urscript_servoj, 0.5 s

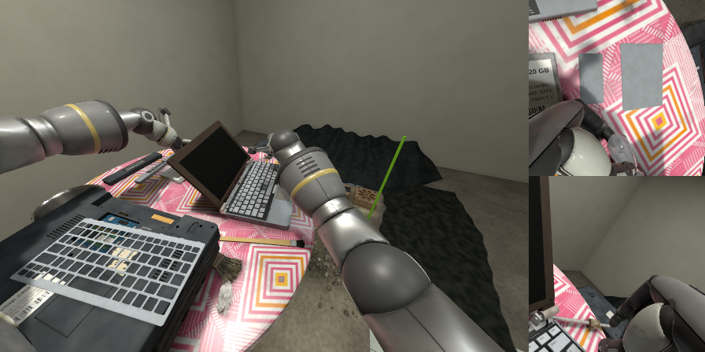R joints 114 -19 -44 47 8 -45 33, 916 237 65, 32 28 -90, 85 34 41, 7, tips 13 25 105, 13 53 106, 6 37 62, -8 34 55, -18 33 50. L joints -38 108 80 72 124 -52 106, 828 447 68, 59 -76 -28, -2 -36 93, 7, tips 14 -25 104, 13 -51 105, 5 -38 52, -9 -36 47, -18 -35 43. Torso joints 5. Camera 413 35 386, 72 32 -61, 40 -91 0
servoj([1.9866, -0.3346, -0.7684, 0.8255, 0.1425, -0.7854, 0.5733]) # right
rq_move(232) # right
set_thumb([0.013, 0.025, 0.105]) # right
set_index([0.013, 0.053, 0.106]) # right
set_middle([0.006, 0.037, 0.062]) # right
set_ring([-0.008, 0.034, 0.055]) # right
set_little([-0.018, 0.033, 0.050]) # right
servoj([-0.6643, 1.8790, 1.3900, 1.2508, 2.1591, -0.9052, 1.8432]) # left
rq_move(233) # left
set_thumb([0.014, -0.025, 0.104]) # left
set_index([0.013, -0.051, 0.105]) # left
set_middle([0.005, -0.038, 0.052]) # left
set_ring([-0.009, -0.036, 0.047]) # left
set_little([-0.018, -0.035, 0.043]) # left
set_torso([0.005])

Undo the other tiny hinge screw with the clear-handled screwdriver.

rq_move(233) # right
set_thumb([0.013, 0.026, 0.104]) # right
servoj([-0.6693, 1.8785, 1.3890, 1.2494, 2.1633, -0.9008, 1.8375]) # left
rq_move(255) # left
set_thumb([0.015, -0.049, 0.094]) # left
set_index([0.018, -0.027, 0.094]) # left
set_ring([-0.009, -0.035, 0.047]) # left
set_little([-0.018, -0.034, 0.044]) # left
